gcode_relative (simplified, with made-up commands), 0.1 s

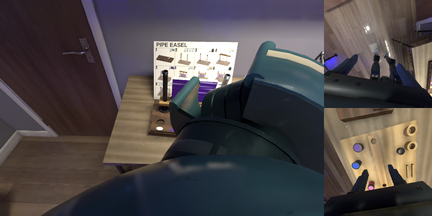R -143 -701 150, -1 1 -100, 54 -84 -1, 56. L 376 180 336, 0 0 -100, 0 -100 0, 110. Base. Head -56 48. Camera 74 -65 582, 37 -55 -74, -83 -56 0

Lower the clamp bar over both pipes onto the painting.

T1 G91 G1 X-8.8 Y-5.9 Z-2.1 A-0.2 B-0.1 C0.0 S56.4
M100 (base) 0.3 0.1 0.0
